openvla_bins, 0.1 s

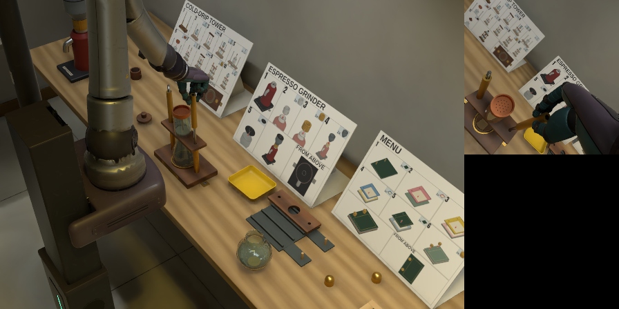R -118 -166 1819, 3 76 65, 62 -53 58, 6, tips 15 33 124, 24 51 125, 6 58 124, -10 43 56, -22 42 51. Base. Camera 1377, 0 -76 -65

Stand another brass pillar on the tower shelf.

128 136 134 128 128 128 0 128 128 128 128 128 128 128 128 128 128 128 128 128 128 128 128 128 128
